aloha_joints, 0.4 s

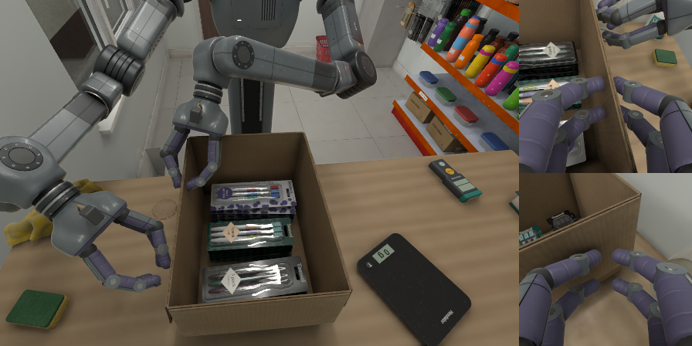R joints 55 30 -21 46 -100 77 -158, 865 -256 186, 40 65 -64, 85 -53 0, 13, tips 22 -14 174, 22 18 176, -22 18 176, -22 -18 176. L joints 58 8 -57 91 -153 78 -37, 687 -206 208, 65 -30 -70, -24 -95 19, 5, tips 23 15 174, 22 -9 174, -22 -8 173, -22 21 178. Torso joints 736. Camera 1046 -97 657, -63 8 -77, 11 99 2
[1.015, 0.148, -0.992, 1.595, -2.667, 1.364, -0.652, 0.03, 0.023, 0.015, 0.174, 0.022, -0.009, 0.174, -0.022, -0.008, 0.173, -0.022, 0.021, 0.178, 0.958, 0.527, -0.364, 0.796, -1.742, 1.337, -2.759, 0.08, 0.022, -0.014, 0.174, 0.022, 0.018, 0.176, -0.022, 0.018, 0.176, -0.022, -0.018, 0.176, 0.736]

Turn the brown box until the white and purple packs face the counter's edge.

[1.055, 0.143, -1.028, 1.566, -2.642, 1.341, -0.630, 0.00, 0.022, 0.003, 0.169, 0.022, 0.016, 0.162, -0.022, 0.005, 0.168, -0.022, -0.013, 0.160, 0.976, 0.505, -0.373, 0.768, -1.752, 1.321, -2.768, 0.13, 0.023, -0.022, 0.177, 0.022, 0.018, 0.176, -0.022, 0.017, 0.175, -0.022, -0.017, 0.175, 0.737]
